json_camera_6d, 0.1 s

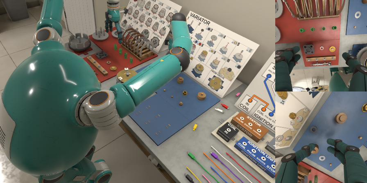R 178 -161 1171, -4 71 70, -18 68 -71, 30, tips 0 -24 145, 12 22 147, -12 23 147. L -124 -304 1160, -4 70 71, 52 62 -59, 110, tips 0 64 145, 12 -63 147, -12 -63 147. Base. Camera 1644, 4 -70 -71
{"right": {"position": [0.178, -0.161, 1.171], "rotation": [0.982, 0.159, -0.103, -0.185, 0.681, -0.709], "gripper": 0.030, "thumb": [0.000, -0.024, 0.145], "index": [0.012, 0.022, 0.147], "middle": [-0.012, 0.023, 0.147]}, "left": {"position": [-0.124, -0.304, 1.160], "rotation": [0.854, -0.343, 0.391, 0.518, 0.624, -0.585], "gripper": 0.110, "thumb": [0.000, 0.064, 0.145], "index": [0.012, -0.063, 0.147], "middle": [-0.012, -0.063, 0.147]}, "base": [0.000, 0.000, 0.000]}

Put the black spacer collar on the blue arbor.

{"right": {"position": [0.205, -0.150, 1.203], "rotation": [0.999, 0.034, 0.017, -0.012, 0.706, -0.708], "gripper": 0.030, "thumb": [0.000, -0.024, 0.145], "index": [0.012, 0.023, 0.147], "middle": [-0.012, 0.023, 0.147]}, "left": {"position": [-0.125, -0.304, 1.160], "rotation": [0.854, -0.343, 0.391, 0.518, 0.623, -0.586], "gripper": 0.111, "thumb": [0.000, 0.065, 0.146], "index": [0.012, -0.063, 0.147], "middle": [-0.012, -0.063, 0.147]}, "base": [0.000, 0.000, 0.000]}
